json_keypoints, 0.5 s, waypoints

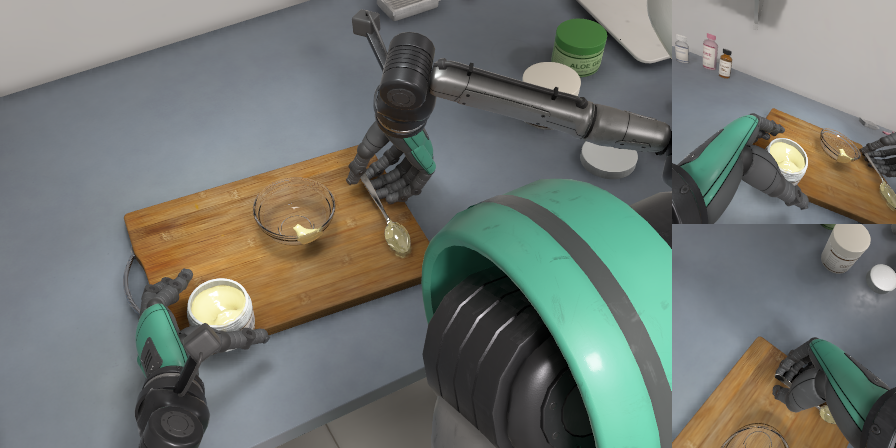R 541 73 798, 23 54 -81, 9 -84 -54, 12, tips 15 32 124, 21 60 126, 4 58 124, -13 58 121, -28 61 109. L 424 317 813, 43 -75 -50, -89 -43 -12, 96, tips 16 12 123, 21 -102 126, 4 -107 126, -13 -106 122, -28 -103 103. Camera -143 425 1570, 61 -27 -75, -45 -89 -3
{"right": {"points": [513.2, 7.9, 894.5, 539.5, 86.2, 806.0, 542.5, 59.5, 789.0], "thumb": [15.1, 32.4, 124.1], "index": [21.5, 60.2, 125.9], "middle": [4.2, 58.3, 123.6], "ring": [-12.6, 57.9, 120.9], "little": [-27.9, 61.2, 108.9]}, "left": {"points": [371.9, 406.8, 873.5, 372.2, 291.7, 806.2, 475.7, 342.1, 820.6], "thumb": [15.6, 11.9, 123.1], "index": [21.4, -101.7, 125.5], "middle": [3.9, -106.6, 125.7], "ring": [-12.6, -106.4, 121.9], "little": [-27.8, -103.4, 102.8]}}

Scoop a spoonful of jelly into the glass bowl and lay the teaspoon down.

{"right": {"points": [513.4, 4.9, 895.2, 539.2, 87.0, 809.1, 543.0, 52.4, 787.1], "thumb": [15.1, 29.9, 124.1], "index": [21.5, 63.2, 125.6], "middle": [4.4, 70.3, 126.4], "ring": [-12.5, 67.6, 122.0], "little": [-27.9, 65.7, 108.9]}, "left": {"points": [372.4, 406.6, 873.3, 372.6, 291.5, 806.1, 476.1, 341.9, 820.3], "thumb": [15.6, 12.1, 123.5], "index": [21.4, -105.8, 124.5], "middle": [4.0, -106.8, 125.6], "ring": [-12.6, -106.6, 121.9], "little": [-28.6, -104.2, 102.1]}}
